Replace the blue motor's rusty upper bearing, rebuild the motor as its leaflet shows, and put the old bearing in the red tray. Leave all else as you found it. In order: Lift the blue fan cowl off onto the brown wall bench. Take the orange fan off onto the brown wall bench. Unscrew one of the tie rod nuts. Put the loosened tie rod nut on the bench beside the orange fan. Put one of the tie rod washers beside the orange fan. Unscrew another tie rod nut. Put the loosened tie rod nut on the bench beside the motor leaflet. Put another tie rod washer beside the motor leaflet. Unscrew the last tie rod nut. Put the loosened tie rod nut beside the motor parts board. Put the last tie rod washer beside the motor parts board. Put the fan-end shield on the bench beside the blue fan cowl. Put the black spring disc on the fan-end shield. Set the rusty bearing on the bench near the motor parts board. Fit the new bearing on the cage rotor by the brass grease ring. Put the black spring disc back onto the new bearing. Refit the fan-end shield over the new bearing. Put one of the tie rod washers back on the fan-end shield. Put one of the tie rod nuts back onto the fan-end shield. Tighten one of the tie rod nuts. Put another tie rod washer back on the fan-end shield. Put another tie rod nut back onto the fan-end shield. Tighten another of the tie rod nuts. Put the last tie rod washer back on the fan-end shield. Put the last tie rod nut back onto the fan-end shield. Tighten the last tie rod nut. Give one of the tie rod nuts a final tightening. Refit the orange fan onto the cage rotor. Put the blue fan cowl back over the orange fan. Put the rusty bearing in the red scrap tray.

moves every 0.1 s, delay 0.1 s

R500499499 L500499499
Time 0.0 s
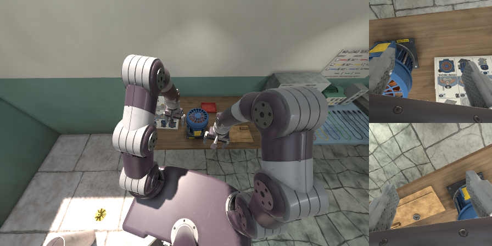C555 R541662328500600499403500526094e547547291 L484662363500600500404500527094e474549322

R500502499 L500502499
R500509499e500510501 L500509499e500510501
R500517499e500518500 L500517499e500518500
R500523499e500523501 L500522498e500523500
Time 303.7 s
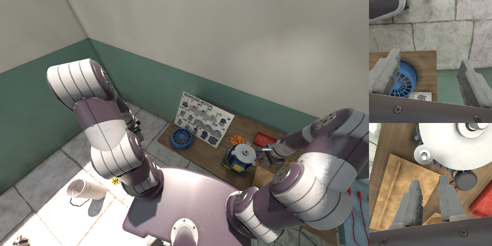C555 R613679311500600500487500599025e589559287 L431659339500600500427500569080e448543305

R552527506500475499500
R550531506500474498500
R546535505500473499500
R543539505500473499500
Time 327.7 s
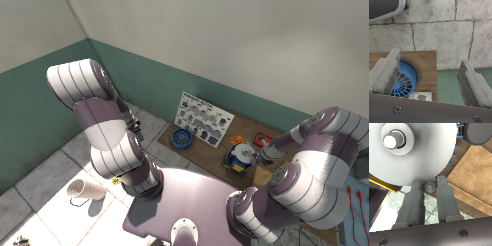C555 R602683309500600500595500530021e586561290 L431659339500600500427500569080e448543305

R500499499500441500500
R500500499500441500500
R499499499500441500500
R499499499500442500500
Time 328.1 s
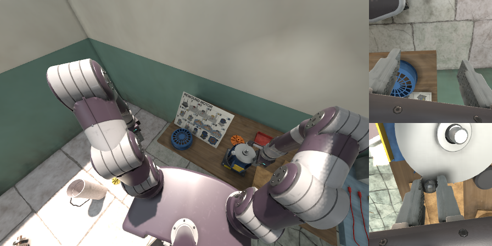C555 R602683309500600500538500593021e586561290 L431659339500600500427500569080e448543305

R500499499500442500500
R500500499500441500500
R500500499500441500500
R500499499500442500500
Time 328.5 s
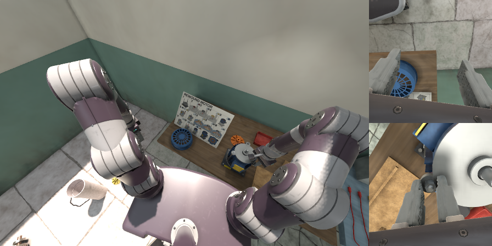C555 R601683309500600500454500589021e586561290 L431659339500600500427500569080e448543305

R500499499500441500500
R500499499500441499500
R500499499500441499500
R500499499500442500500
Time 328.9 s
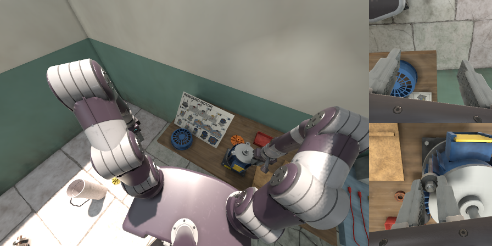C555 R602683309500600500402500521021e586561290 L431659339500600500427500569080e448543305

R500500499500441500500
R500500499500441499500
R500499499500441499500
R500499499500441500500
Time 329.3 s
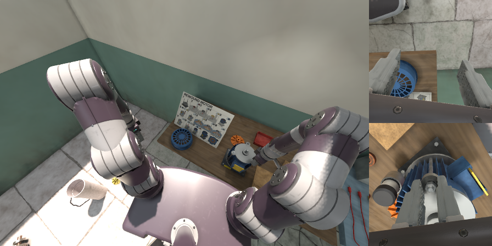C555 R602683309500600500421500439021e586561290 L431659339500600500427500569080e448543305

R500499499500441500500
R500499499500442499500
R500499499500441499500
R499500499500441500500
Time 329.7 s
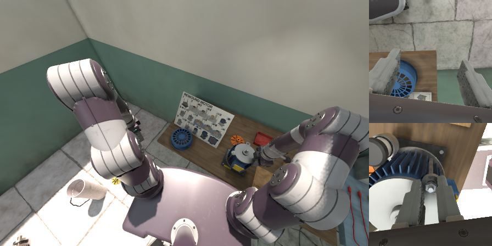C555 R602683309500600500496500400021e586561290 L431659339500600500427500569080e448543305

R500500499500447500500
R500499499500468500500
R500499499500489500500
hold
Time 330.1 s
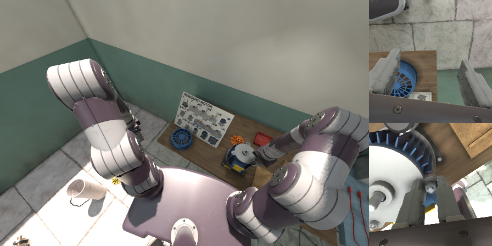C555 R602683309500600500554500416021e586561290 L431659339500600500427500569080e448543305

hold
R500499499500500500479
hold
hold
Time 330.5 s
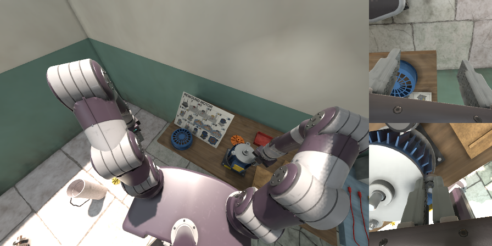C555 R602683309500600500555500416012e586561290 L431659339500600500427500569080e448543305

hold
R500499499500506500500
R500499499500527500500
R500500499500548500500
R500500499500557500500
